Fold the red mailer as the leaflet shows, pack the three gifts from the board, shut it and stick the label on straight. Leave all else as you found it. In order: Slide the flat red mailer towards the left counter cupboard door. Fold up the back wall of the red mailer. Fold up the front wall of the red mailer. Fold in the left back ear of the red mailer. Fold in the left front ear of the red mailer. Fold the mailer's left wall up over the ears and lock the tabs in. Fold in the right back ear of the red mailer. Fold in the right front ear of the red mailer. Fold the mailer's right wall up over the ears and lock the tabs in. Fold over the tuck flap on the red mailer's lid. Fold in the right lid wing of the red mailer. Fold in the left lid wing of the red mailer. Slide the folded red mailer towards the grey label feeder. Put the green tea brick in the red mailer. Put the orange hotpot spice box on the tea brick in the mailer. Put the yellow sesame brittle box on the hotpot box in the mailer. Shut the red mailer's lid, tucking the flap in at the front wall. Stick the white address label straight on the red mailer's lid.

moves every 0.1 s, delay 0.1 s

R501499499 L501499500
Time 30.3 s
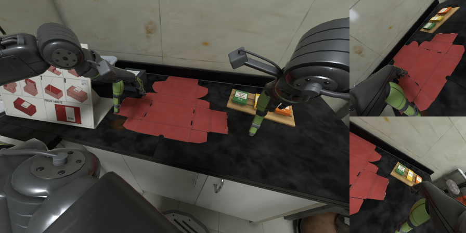C545 R555565314500600501557500582096t515488623i521606624m504606625r487607622l472604602e605526249 L461572339500600500443500418096t515512623i521394624m504394625r487393622l472396602e382532280 E535545

R501498500 L501498499
R501494500e500495501 L501494499e500495499
R501489500e500489501 L501489499e500489499
R501485499e500484500 L501484500e500484500
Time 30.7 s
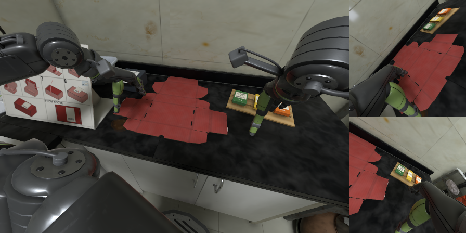C545 R555565314500600501557500582096t515488623i521606624m504606625r487607622l472604602e605526249 L461572339500600500443500418096t515512623i521394624m504394625r487393622l472396602e382532280 E535545

R501481499e500481500 L501480500e500481500
R501476500e499478500 L501475500e500479500
R501473500e498477500 L501473499e500480501
R500476499e499479500 L500476499e500481500
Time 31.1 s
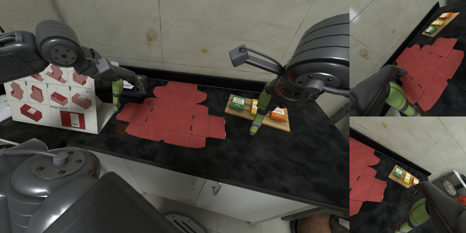C545 R555564314500600501557500582096t515488623i521606624m504606625r487607622l472604602e604526249 L461571339500600500443500418096t515512623i521394624m504394625r487393622l472396602e382532281 E535545

R500481499e500481501 L501480500e500481500
R501482499e500481501 L501481500e500480500
R501480500e500479500 L501480499e500479500
R501478500e500478500 L501478499e500479499
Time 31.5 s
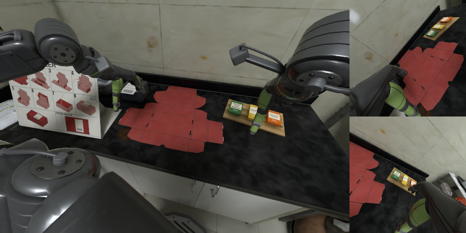C545 R555564314500600501557500582096t515488623i521606624m504606625r487607622l472604602e604526249 L461571339500600500443500418096t515512623i521394624m504394625r487393622l472396602e382532281 E535545

R501478499e499479500 L501477499e500479500
R501479499e500480501 L501479499e500480500
R501479499e500479501 L500479500e500479500
R501478499e500478501 L501478500e500478499
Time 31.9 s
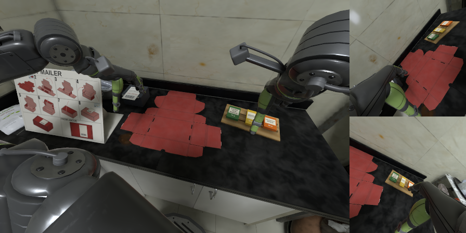C545 R555564314500600501557500582096t515488623i521606624m504606625r487607622l472604602e604526249 L461571339500600500443500418096t515512623i521394624m504394625r487393622l472396602e382532281 E535545

R501478499e499478500 L501477499e500478499
R500478499e499479500 L501477499e500479500
R500480499e499480501 L500479499e500480500
R500478499e500479501 L501479499e500480500
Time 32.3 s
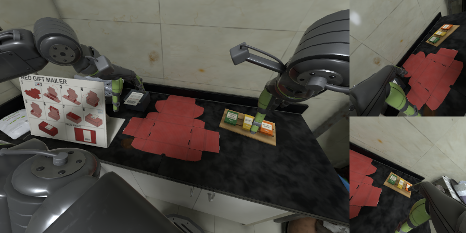C545 R555564314500600501557500582096t515488623i521606624m504606625r487607622l472604602e604526249 L461571339500600500443500418096t515512623i521394624m504394625r487393622l472396602e382532280 E535545

R501478499e500479500 L501478499e500479500
R501478499e500479500 L501478499e500479500
R501479499e500479501 L500478499e500479499
R501479499e500479501 L500478499e500478499
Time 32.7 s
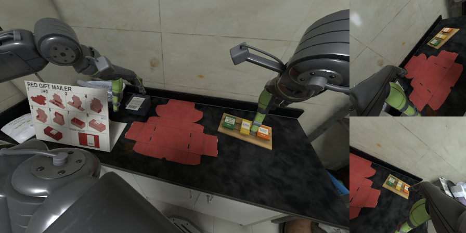C545 R555564314500600501557500582096t515488623i521606624m504606625r487607622l472604602e604526248 L461571339500600500443500418096t515512623i521394624m504394625r487393622l472396602e382532280 E535545

R500480499e500479501 L501479499e500478499
R500483498e500481501 L501483498e500479499
R500487498e500486501 L501488498e500484498
R501492499e500492501 L500492499e500491499
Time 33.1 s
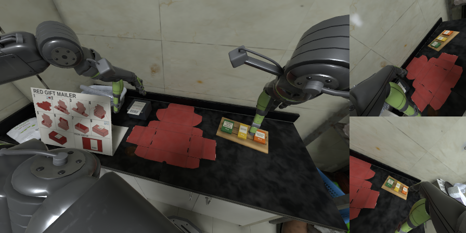C545 R555565314500600501557500582096t515488623i521606624m504606625r487607622l472604602e604526248 L461572339500600500443500418096t515512623i521394624m504394625r487393622l472396602e382532280 E535545

hold
hold
hold
hold
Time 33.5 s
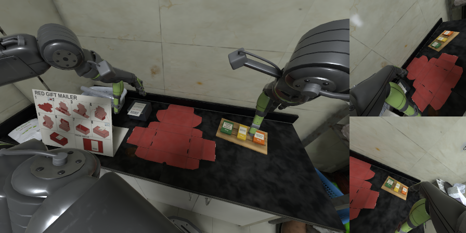C546 R555566314500600501557500582096t515488623i521606624m504606625r487607622l472604602e605527249 L461573339500600500443500418096t515512623i521394624m504394625r487393622l472396602e382532280 E535545

hold
R500499498
R498500498500500502500
R495502498499500505500
R491505497499501509500e501501499
R487507496498502512500e501501499
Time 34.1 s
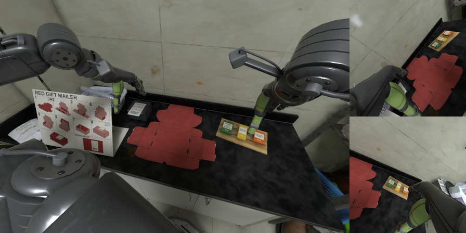C546 R553567314495600500557503582096t515488623i521606624m504606625r487607622l472604602e605527248 L461573339500600500443500418096t515512623i521394624m504394625r487393622l472396602e382532280 E535545

R482508495497502516500e502503499
R477508494496503520500e503506499
R473507492495505524500e504508499
R468505491493507528500e505510499
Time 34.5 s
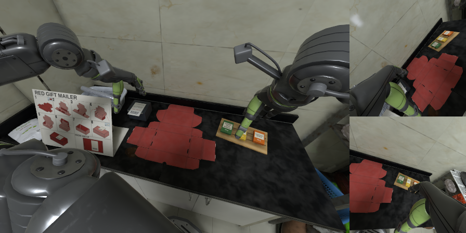C546 R544570312469595496557522579096t515488623i521606624m504606625r487607622l472604602e606530248 L461572339500600500443500418096t515512623i521394624m504394625r487393622l472396602e382532280 E535545

R465502490491509531500e505509498
R464497490489512534500e506508496
R463490491486514537500e507511496
R464482493484516540500e507513496
